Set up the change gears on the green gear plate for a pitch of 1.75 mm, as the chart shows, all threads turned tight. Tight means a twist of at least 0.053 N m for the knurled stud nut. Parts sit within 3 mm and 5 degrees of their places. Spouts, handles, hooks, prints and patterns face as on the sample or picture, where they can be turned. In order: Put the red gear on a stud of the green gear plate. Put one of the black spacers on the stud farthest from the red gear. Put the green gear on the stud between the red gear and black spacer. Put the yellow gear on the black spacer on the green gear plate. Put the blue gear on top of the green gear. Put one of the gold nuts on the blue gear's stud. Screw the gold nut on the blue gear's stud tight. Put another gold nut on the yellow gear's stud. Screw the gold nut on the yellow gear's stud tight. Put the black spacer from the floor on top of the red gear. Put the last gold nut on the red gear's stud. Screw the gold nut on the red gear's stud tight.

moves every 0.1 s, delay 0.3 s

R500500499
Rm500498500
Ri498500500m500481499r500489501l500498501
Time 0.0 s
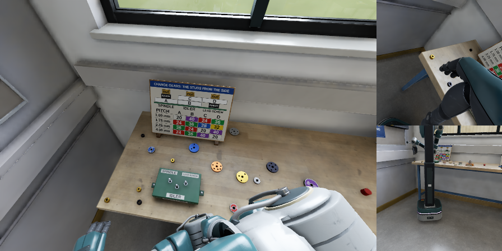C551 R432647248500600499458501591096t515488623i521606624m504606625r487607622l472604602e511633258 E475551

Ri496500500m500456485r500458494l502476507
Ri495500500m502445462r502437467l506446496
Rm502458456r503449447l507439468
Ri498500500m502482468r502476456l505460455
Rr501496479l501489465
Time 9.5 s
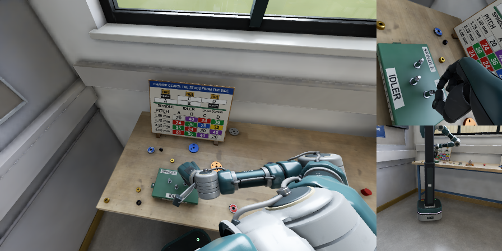C551 R497667308500600500443500582000t517539606i519553608m506543573r490540566l479539559e592601292 E475551

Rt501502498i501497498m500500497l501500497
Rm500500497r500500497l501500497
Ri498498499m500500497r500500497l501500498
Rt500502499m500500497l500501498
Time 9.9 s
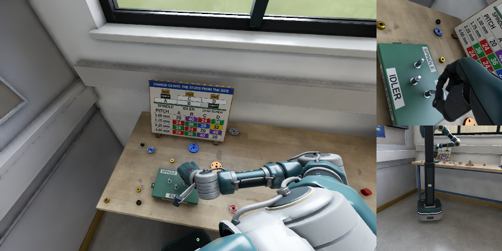C551 R497666308500600500443500582000t518541606i521551608m506543573r490540565l479539559e592601292 E475551

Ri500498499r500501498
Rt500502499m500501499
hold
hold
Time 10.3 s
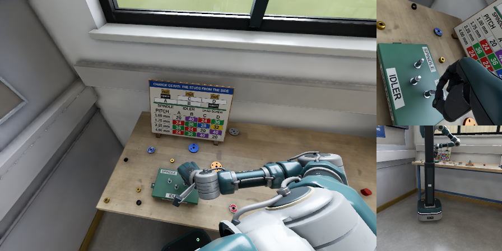C551 R497666308500600500443500582000t517540606i519551608m506543569r490540561l479540556e592601292 E475551

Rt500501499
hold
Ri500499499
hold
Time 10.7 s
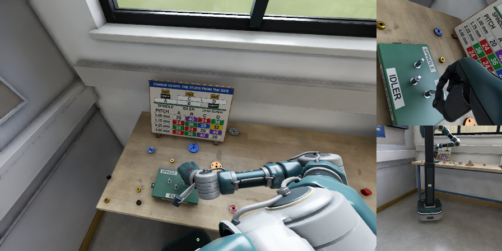C551 R497666308500600500443500582000t517540606i519551608m506544568r490541561l479540555e592601292 E475551

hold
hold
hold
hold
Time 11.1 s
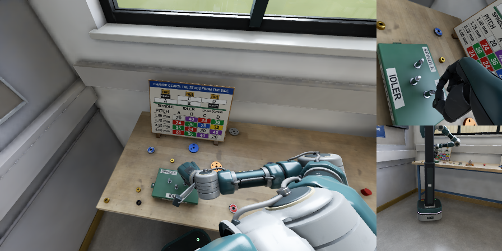C551 R497666308500600500443500582000t517540606i519552608m506544568r490541561l479540555e592601292 E475551

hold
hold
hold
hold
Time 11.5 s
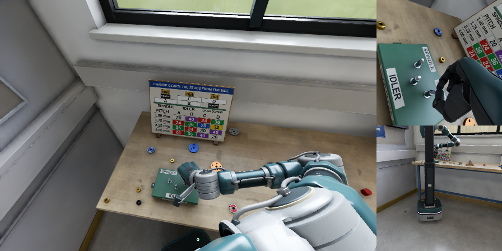C551 R497666308500600500443500582000t517540606i519552608m506544568r490541561l479540555e592601292 E475551

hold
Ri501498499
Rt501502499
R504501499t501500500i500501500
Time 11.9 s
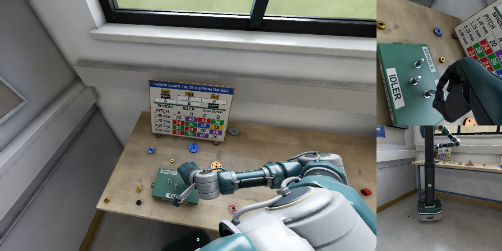C551 R497666308500600500443500582000t517540606i519552608m506544568r490541561l479540555e592601292 E475551

R512502500t499491503i498511501m500499503r500500502l500500502
R523504500t498482503i496522501m500499505r500499504
R535506500t498480502i497523500m500500505r500499505
R544508497t499485500i498516499r500499503l500500502
R549510493t499491500r500500502
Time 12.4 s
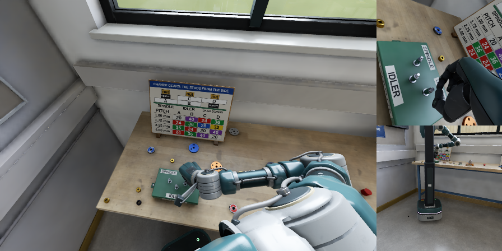C551 R499667308500600500443500582000t518538606i519554608m506544569r490541561l479540555e594599291 E475551

R549511487t500496498m500500501
R548511482
R545510476l500499501
R542510470
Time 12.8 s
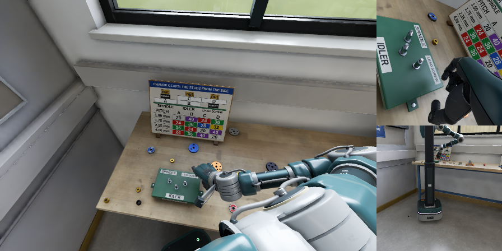C551 R516670308500600500443500582028t516518608i516577608m506544574r490540566l478540558e604585288 E475551

R537510466
R532510464
R524508469l501500500
R517506476
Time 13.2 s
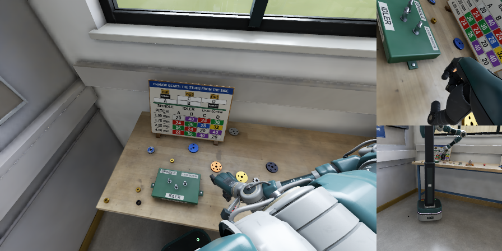C551 R536675298500600500443500582029t516516607i516578608m506544574r490540566l478539559e611571285 E475551

R510503486
R503501494500500500500
hold
hold
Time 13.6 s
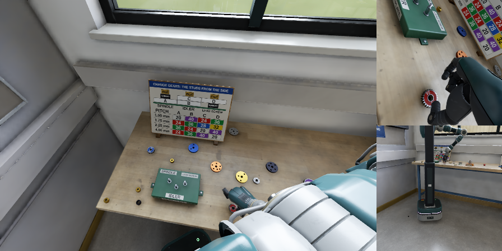C551 R547678286500600500443500582029t516516607i516578608m506544574r490540566l479539559e612568284 E475551

hold
hold
hold
R498500500
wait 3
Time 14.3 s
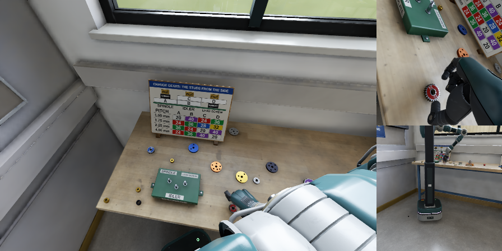C551 R548678284500600500443500582029t516516607i516578608m506544574r490540566l479539559e612568283 E475551

R499505500
R499510501
R499513502
R498514501
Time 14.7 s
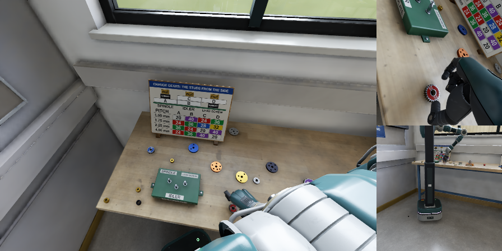C551 R548679284500600500443500582029t516516607i516578608m506544574r490540566l479539559e612568283 E475551

R499513500
R499510500
R499506500
hold
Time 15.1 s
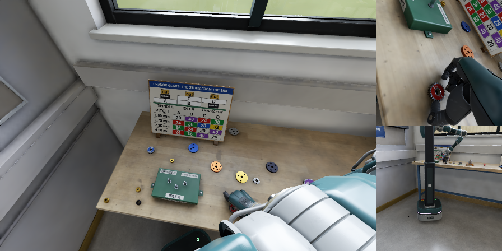C551 R548684285500600500443500582029t516516607i516578608m506544574r490540566l479539559e612572282 E475551

Rt501499501
hold
R500506501500500500500t501502500i500497501
Rt502505500i501495501
hold
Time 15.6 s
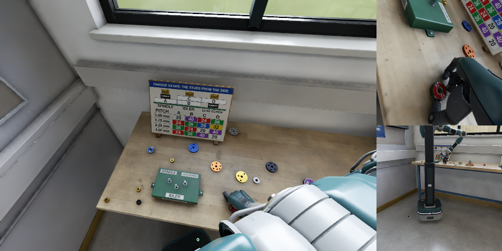C551 R548685285501600500443501582029t515517607i516578607m506544574r490540566l479539559e612573282 E475551

Rt501505500i500495501
Ri500495501
hold
R500505499i501496501
Rt500498501i500496501
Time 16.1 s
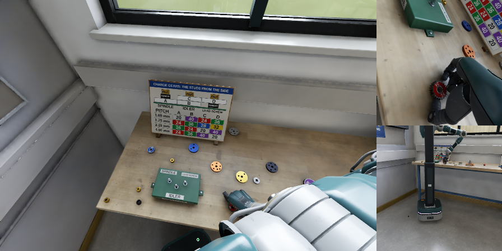C551 R548685285500600500443500582025t516519606i517575607m506544574r490540566l479539559e612573282 E475551

Ri500496501
Ri500496501
Ri500496501
Rt501500500i500500501
Rt501506499i501496499m500500498r500500498l500500499
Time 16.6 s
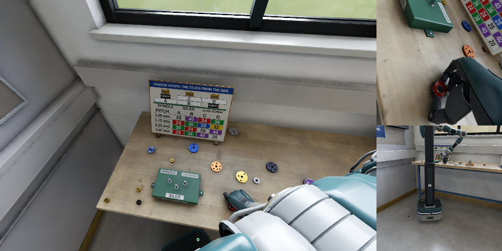C551 R548685286500600500443500582022t516520606i517570607m506544574r490540566l479539559e612573281 E475551

Rt501511498i501491497m500500497r500500497l500500497
Rt501514497i502488495m500500497
R499502499t501512498i502488496m500500497r500500497l501500497
R499498500t501513497i502487495m500500497r500500497l501501498
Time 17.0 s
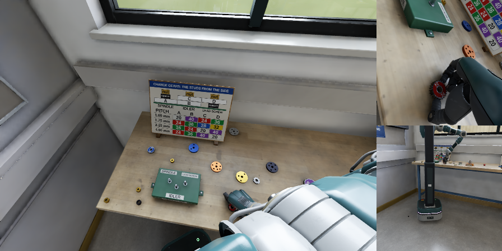C551 R548685285500600500443501582021t516520606i517568607m506544574r490540566l479539559e612573281 E475551

R497491502m500500497r500500497l501501498
R494483507i502486494m500500497r500500497l500500498
R485479518500503500500
R476478529500506500500m500500497r500501497l500500498
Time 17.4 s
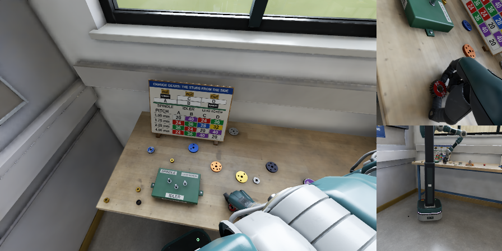C551 R548685285501600499443501582017t516523606i517568607m506544570r490540562l479539555e612573282 E475551

R469481537500507500500
R465485540500508500500m500500497l500501498e493513508
R460488537500508500500r500501498e489524509
R456488532501509500500
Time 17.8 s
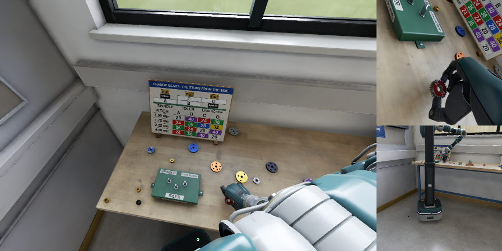C551 R542677292500600499447501585017t516524606i517568607m506544567r490540559l479540553e611570284 E475551

R452488525500509500500m500501499r499501499l500501499
R449487520500509500500
R447487514501509500500
R446488508501509500500r500502499
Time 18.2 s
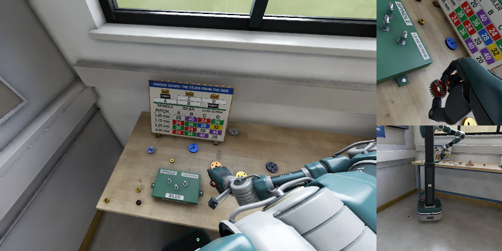C551 R526672308500600500457500590017t516524606i517568607m506544564r490541557l479541551e607580287 E475551

R445488501500509500500
R446489495500508500500e448545506
R449492492501508500500e447539503
R454496490501508500500e449533499
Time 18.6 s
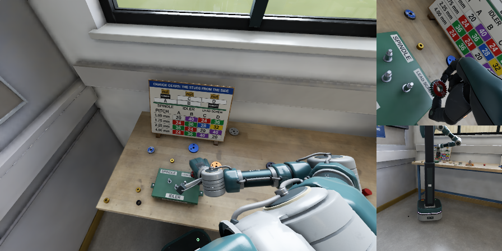C551 R505667315500600500470500595018t516524606i517568607m506545563r490542556l478541551e593601290 E475551

R467503491
R481509494
R492508498
hold
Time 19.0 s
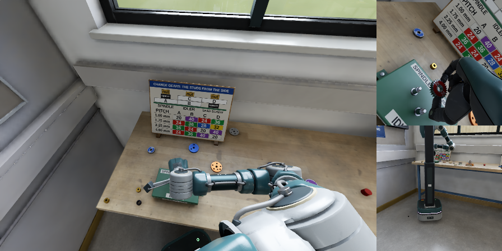C551 R483663312500600500482500598018t516524606i517568607m506545563r490543556l478541551e571619290 E475551

hold
hold
hold
R500500498500501500500
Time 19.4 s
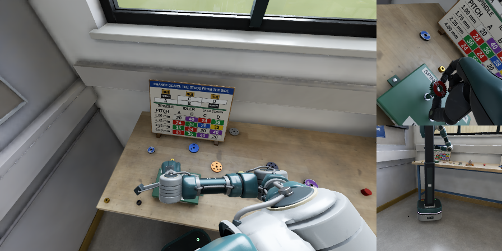C551 R478666312500600500483500598018t516524606i517568607m506545563r490543556l478541551e565622290 E475551

hold
R500500498
R500499498
hold
hold
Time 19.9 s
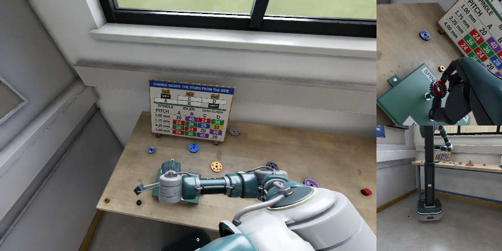C551 R479666311500600500483500599018t516524606i517568607m506545563r490543556l478541551e565622289 E475551

R501501498500497500500
R501502497501495500500
R502502497501493501500
R502503496500493501500
R502505497500495500500
R500508498
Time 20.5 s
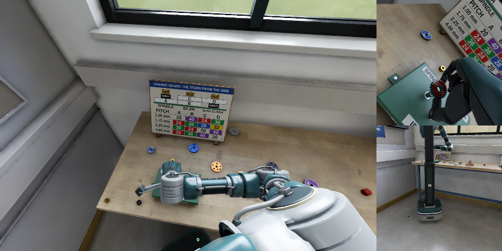C551 R479667311500600500480500598018t516524606i517568607m506545563r490543556l478541551e567622290 E475551

R499510499
R499512498
R500513498
R500513499
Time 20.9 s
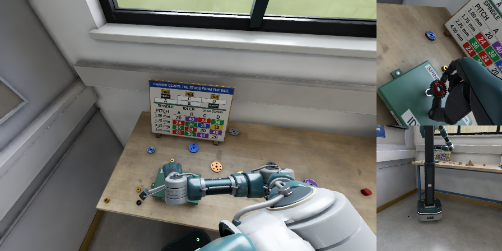C551 R480669310500600501473499596018t516524606i517568607m506545563r490543556l478541551e569620290 E475551

R500512499
R500509499e501499502
R500505499
hold
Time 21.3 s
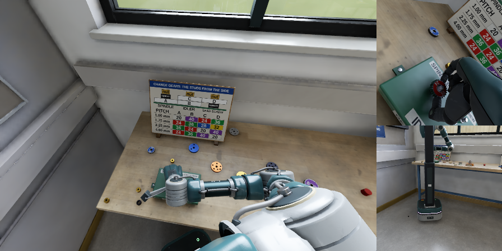C551 R480675310500600500473500596017t516524606i517568607m506545563r490543556l478541551e570621288 E475551

hold
Rt500506498i501493498
R499499499t499500500i500499500
R499498499t500499500i500501500
R499497499t500498500i500501500
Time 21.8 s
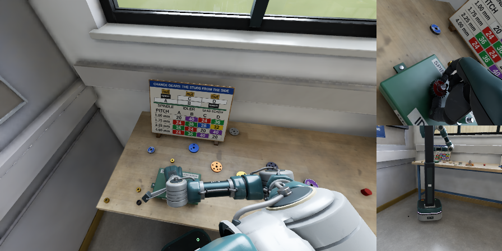C551 R480677310500600500473499596017t516524606i517568607m506545563r490543556l478541551e569621289 E475551

R499490498t500498499i500501499
R497483497500499500500t500497500i500502500
R488482491500497500500t498494500i499506500m500499504r500498504l500499503
R477487485500493500500t499496500m500499507
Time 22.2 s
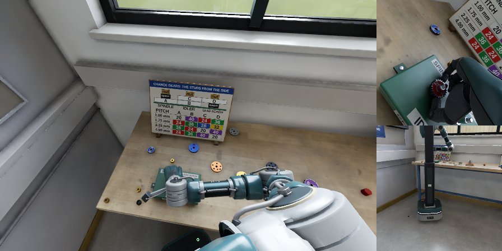C551 R480676310500600500473500596020t516522607i517570608m506545563r490543556l478541551e569621289 E475551

R470496481500488499500t500498500i499503500m500498507r500498507l501498506
R467504479500484499500m500500506r500500504l501499503e479505505
R462511476500482500500m500500504r500500504e476505505
R458514474500481500500m500501503r500500502l500500502e471507502
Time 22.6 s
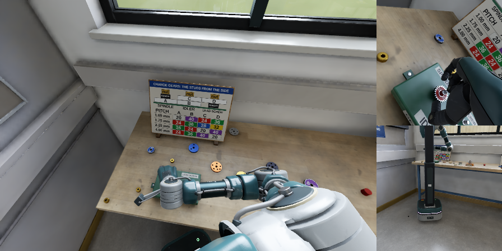C551 R473670306499600500466500594027t515517606i516576608m506544568r490541559l478540553e566622289 E475551

R458515473500482500500m500500502r500500502e469508500
R461513475500484500500r500500502e471507500
R470511480500488500500l500500502e477504500
R480507486500491500500r500499501
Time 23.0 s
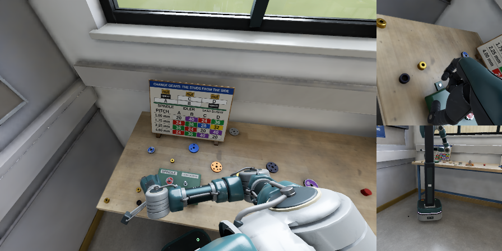C551 R457675296500600500443500582027t516517607i516576608m506544573r490541564l479539557e555625291 E475551

R490503492r500499501
hold
hold
hold
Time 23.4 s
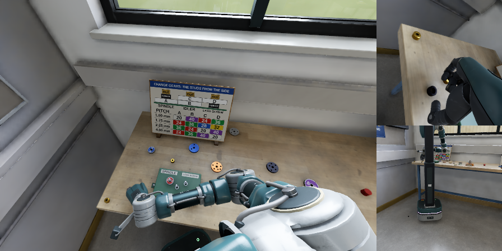C551 R446679289501600500430500571027t516517607i516576608m506543574r490541566l478539559e545627291 E475551

R499505501t501505500i501495500
R499511503
R499514504i501495500
R500513503t500502500i500498500
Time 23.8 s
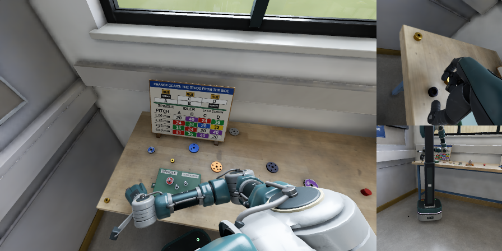C551 R446679289500600500430500571027t516517607i516576608m506543574r490540566l478539559e544628290 E475551

R500512501
R500511499
Rt500501499i500496499m500500499r500500499
R500505498t501506499i501493498m500500497r500500497l501500498
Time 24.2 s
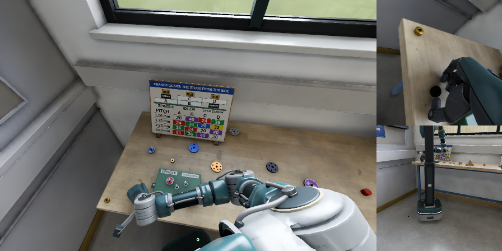C551 R446685291500600500430500571019t517522607i517570608m506543574r490540566l478539559e544628290 E475551

Rt501510498i502489497
Ri501493498m500500497r500500497l501501497
Rt501505500i500499500m500500497r500500497
Rt501501501i500499501m500500497r500500497l501500498
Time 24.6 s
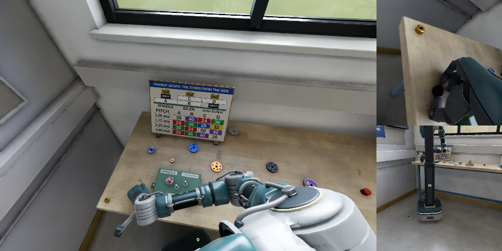C551 R445686291500600500430500571015t516524605i518565606m506543572r490540564l479539558e543628289 E475551

Rt501502501i500497501m500500497r500500497l500500498
Rt501505499i501493499m500500497r500500497l500500498
Rt501506499i501493498m500500497l500500498
R500502500t502509497i502489496m500500497r500501497l500501498
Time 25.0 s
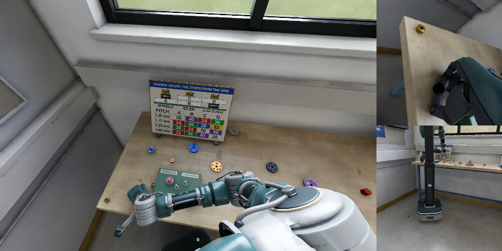C551 R445686291500600500430500571008t516530604i518561605m506543569r490540561l479540555e543628289 E475551

R500498500m500500497l500501498
R500492500m500501498l500501498
R501481500t500507496i502490495r499501499e502496507
R503468499t499503498i501493497m500501499l500501499e503494511
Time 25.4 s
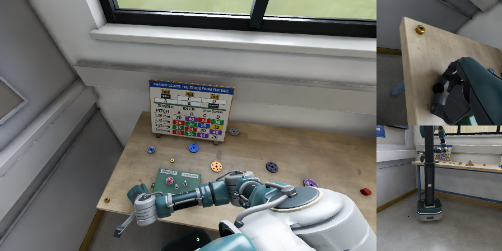C551 R445686291500600500430500571006t517531606i518561606m506543565r490540558l479541553e543628289 E475551

R510464501t499502498i501494497m500501499r500501499
R525469507500502500500r500502499
R538479512500504500500t500504497i502493496
R545488513500505500500t500505497i502492496e543485506
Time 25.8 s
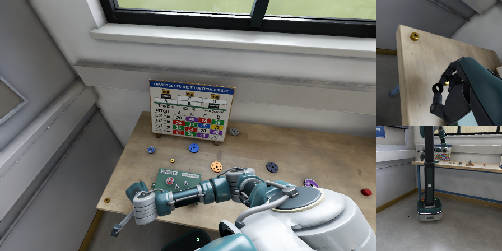C551 R446676291500600500430500571007t517531606i518561607m506545563r490541556l478542551e545627292 E475551

R546494514500505500500t500506496i502490495e545482505
R546497514500504500500t500505497i501491496e546479503
R546497514500504499500t499502498i500494497e546476501
R547497515500505499500e545472500
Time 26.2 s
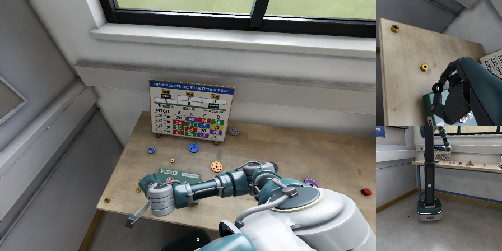C551 R463668296500600500434500575007t517531606i519561607m506545562r490543556l478542551e558622295 E475551

R546497514500505500500e543469499
R542497513500504500500e540468498
R535498510500503500500e532472498
R526498507500503500500e523478498
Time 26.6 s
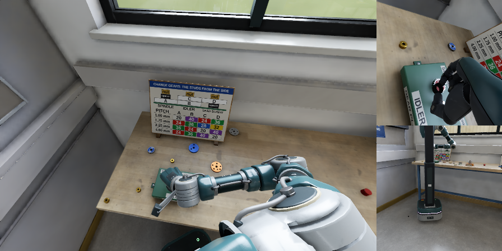C551 R483667303500600500439500579007t517531606i518561607m506545562r490543556l478542551e577612295 E475551

R516499504e514485499
hold
hold
R499500499
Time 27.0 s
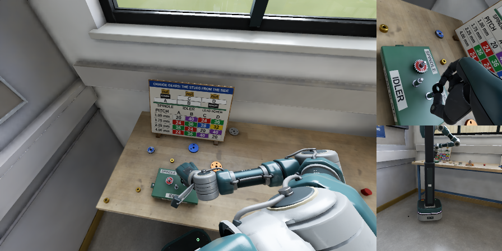C551 R496665307500600500443500582007t517531606i518561607m506545562r490543556l478542551e590601294 E475551

hold
R500501499
R501504497
R501508497499500501500
R500511497
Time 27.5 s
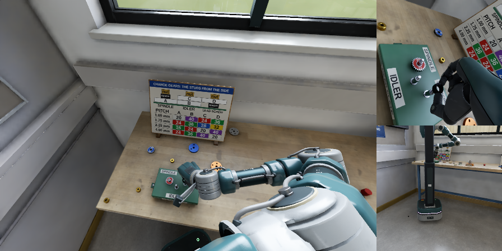C551 R497666308500600500443500582007t517531606i518561607m506545562r490543556l478542551e592599294 E475551

R500513499
R499514499
R499514499
R500513497
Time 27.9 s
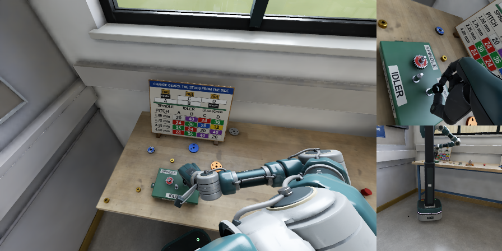C551 R497669307499600499443500582007t517531606i518561607m506545562r490543556l478542551e592600293 E475551

R500510497t500503498i502492496
Rt500504498i502491496
Rt500505497i502490495
Rt501506497i502489494
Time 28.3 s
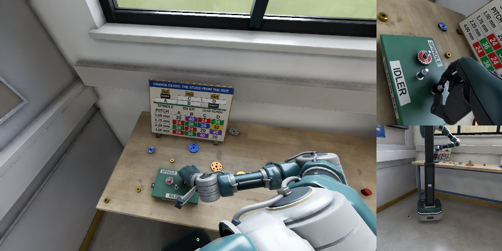C551 R497675307499600499443500582007t516531606i518562607m506545562r490543556l478542551e591602292 E475551

Rt501507496i502488493
Rt501504498i501493497
R499499498t500501500i500499500
R499498498t500499500i500501500
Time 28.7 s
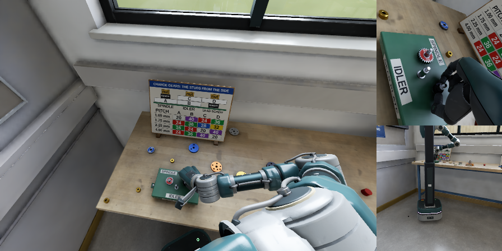C551 R497676307499600499443500582007t516532606i518562607m506545562r490543556l478542551e591602292 E475551

R499497498t500498500i500502500
R499495498t500497500i500502500
R499491499t500497500i500502500
R500486499t500495500i499505499m500499504r500499502l500499501
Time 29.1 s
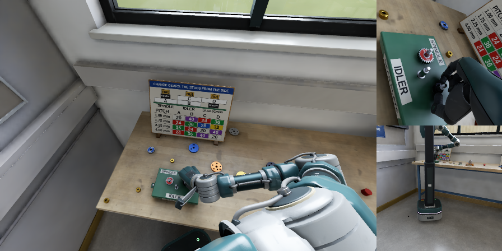C551 R497676307499600499443501582007t516532606i518563608m506545562r490543556l478542551e591602292 E475551

R500480499m500499506r500498506l501498505
R500478499501500499500t501498500i499503500r500499504l500499503
R500481499t501499500m500500506r500497504l501498505
R499487499501500499500m500500506r500498504l500499504
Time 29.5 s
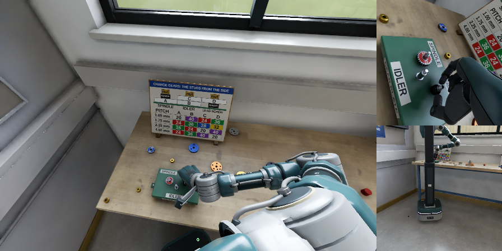C551 R497672307499600499443500582013t516528606i518566608m506545563r490543556l478542551e592601292 E475551

hold
hold
Rm500500501r500500502l501500501
Rl501500501
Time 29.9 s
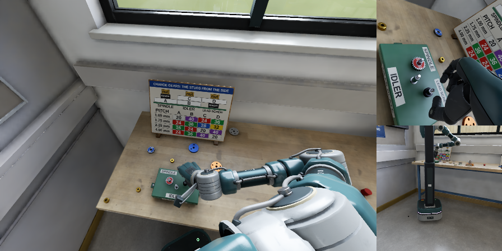C551 R497664307500600500443500582016t517525606i517569608m506544571r490539562l478539557e593599294 E475551

Rr500501501 B499500497
Rr500501501 B495501486
B488503470
B482505454
B477507442
